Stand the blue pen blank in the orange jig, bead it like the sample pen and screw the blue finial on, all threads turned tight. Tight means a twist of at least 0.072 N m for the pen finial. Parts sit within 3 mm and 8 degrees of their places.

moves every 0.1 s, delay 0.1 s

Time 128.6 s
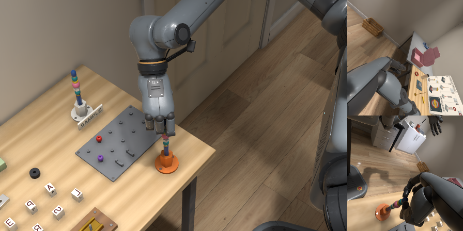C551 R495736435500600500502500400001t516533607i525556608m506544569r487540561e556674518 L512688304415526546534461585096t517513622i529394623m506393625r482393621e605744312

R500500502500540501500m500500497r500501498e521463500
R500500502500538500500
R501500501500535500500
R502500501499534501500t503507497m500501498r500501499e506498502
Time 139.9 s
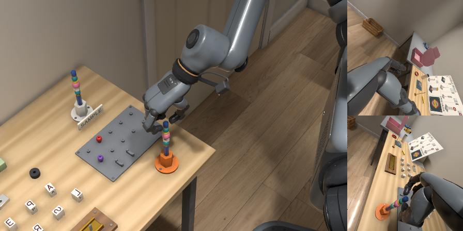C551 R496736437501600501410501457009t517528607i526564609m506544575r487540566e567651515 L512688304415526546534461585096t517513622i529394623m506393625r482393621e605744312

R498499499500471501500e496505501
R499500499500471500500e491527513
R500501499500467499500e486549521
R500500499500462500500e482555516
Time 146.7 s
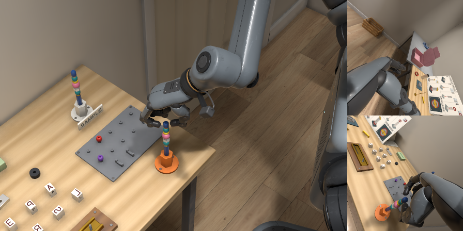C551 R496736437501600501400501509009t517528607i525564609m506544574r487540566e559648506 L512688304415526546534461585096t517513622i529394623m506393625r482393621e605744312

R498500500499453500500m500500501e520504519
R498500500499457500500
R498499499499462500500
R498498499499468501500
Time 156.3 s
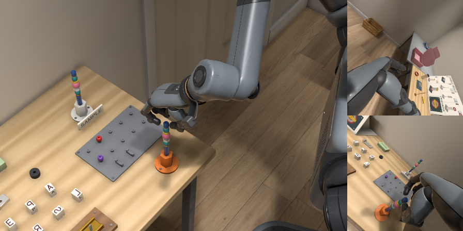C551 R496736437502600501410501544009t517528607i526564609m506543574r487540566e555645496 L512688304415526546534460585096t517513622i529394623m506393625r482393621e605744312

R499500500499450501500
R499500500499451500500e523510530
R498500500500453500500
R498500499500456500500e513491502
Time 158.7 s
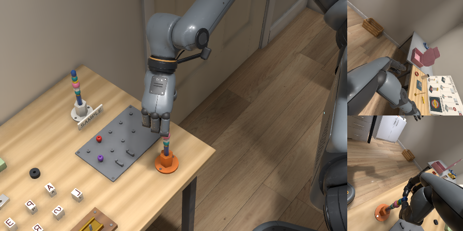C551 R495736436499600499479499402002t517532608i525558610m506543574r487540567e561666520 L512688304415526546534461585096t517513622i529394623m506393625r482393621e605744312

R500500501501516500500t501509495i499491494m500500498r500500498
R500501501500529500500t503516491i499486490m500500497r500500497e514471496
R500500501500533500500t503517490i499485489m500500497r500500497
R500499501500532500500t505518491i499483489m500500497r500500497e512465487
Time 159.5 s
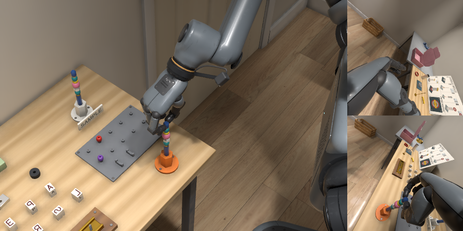C551 R495736436501600500421501438000t514534607i525556609m506544569r487540561e567654517 L512689304415526546534460585096t517513622i529394623m506393625r482393621e605744312

R501500502500542500500t507518490i499482488m500500497r500501497
R501500501500543500500e482496483
R501500501500541500500
R501500501500527500500t508518490m500501498r500501499
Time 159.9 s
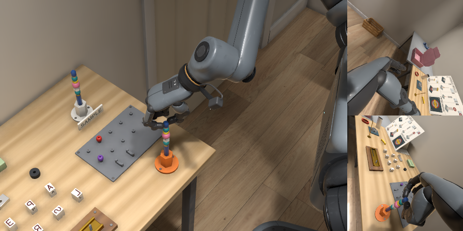C551 R496736437501600500400501501000t513534607i525556609m506544565r487541557e562656514 L512688304415526546534461585096t517513622i529394623m506393625r482393621e605744312

hold
hold
hold
R501500501500520499500e489493484
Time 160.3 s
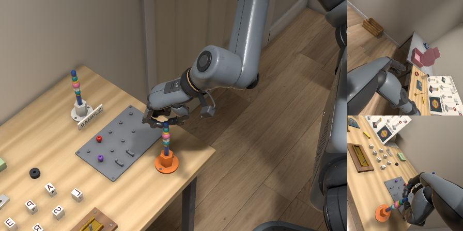C551 R496736437500600500401500517000t513534607i525556609m506545564r487542557e558655510 L512688304415526546534461585096t517513622i529394623m506393625r482393621e605744312

R502500501500539499500
R502500500501547500500
R502500499501544499500e478496462
R502500500500528499500t510518489r500501500
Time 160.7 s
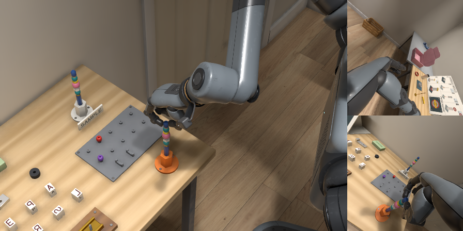C551 R496736437501600500424501565000t513534607i525556609m506545564r487542557e551653500 L512689304415526546534460585096t517513622i529394623m506393625r482393621e605744312

hold
hold
hold
Rt508514493i499486491
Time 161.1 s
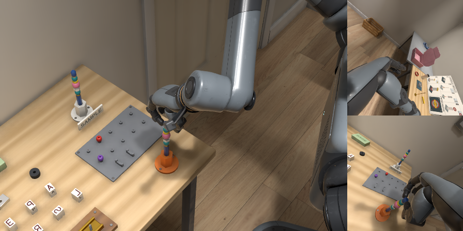C551 R497736437501600499436501577000t513534607i525556609m506545564r486543557e548652494 L512688304415526546534461585096t517513622i529394623m506393625r482393621e605744312

R501500500500500500500t503505498i500495497
Rt500499500i500501500
Rt500498500
Rt500498500i500502500
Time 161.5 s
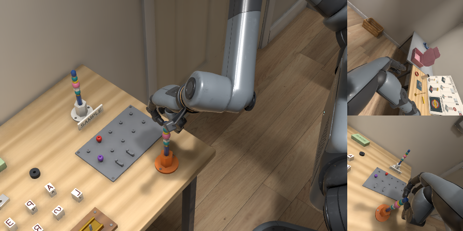C551 R497736437501600500436501577001t512533607i525557609m506545564r486543557e548652494 L512688304415526546534461585096t517513622i529394623m506393625r482393621e605744312

Rt500497500i500503500
Rt501495500i501507500m500500502r500499501
Rt502490501i501511500m500499506r500499505
Rt503493501m500500506r500499505
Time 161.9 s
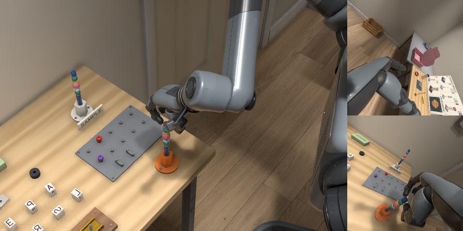C551 R497736437501600500436501577008t513529607i525562609m506545565r486542557e548652494 L512688304415526546534461585096t517513622i529394623m506393625r482393621e605744312

Rt503496500m500500506r500499505
R500498500m500500505r500499505
R500490500t502500500m500500504r500499504
R502481501t501500500m500500503r500499503
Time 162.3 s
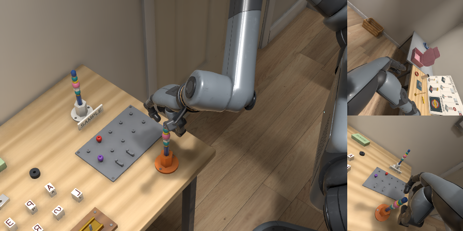C551 R497735437501600499436501577017t516523608i526569609m506544573r487541565e548652494 L512688304415526546534461585096t517513622i529394623m506393625r482393621e605744312

R511474503
R521472504
R530474506
R533477507
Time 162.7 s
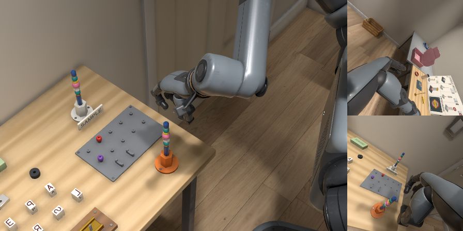C551 R503725438501600499436501577017t517524608i526569609m506544575r487540566e553647498 L512688304415526546534461585096t517513622i529394623m506393625r482393621e605744312

R529482506e520487510
R521487504
R511493502
R504498501
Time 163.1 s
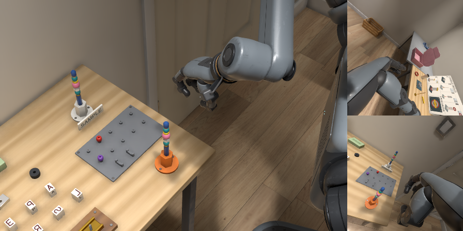C551 R514717441501600499436501577017t517524608i526569609m506544575r487540567e561642502 L512688304415526546534461585096t517513622i529394623m506393625r482393621e605744312

hold
R500500500
hold
hold
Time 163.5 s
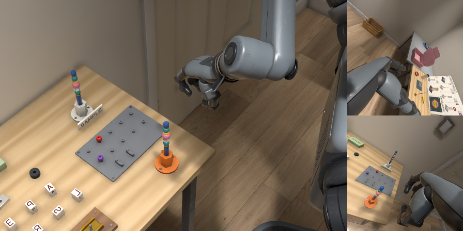C551 R514717441501600499436501577017t517524608i526569609m506544575r487540567e562642503 L512688304415526546534461585096t517513622i529394623m506393625r482393621e605744312

hold
hold
hold
hold
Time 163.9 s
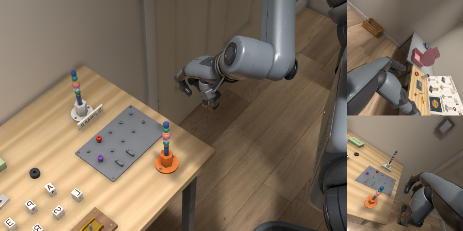C551 R514717441501600500436501577017t517524608i526569609m506544575r487540567e562642503 L512688304415526546534461585096t517513622i529394623m506393625r482393621e605744312

done
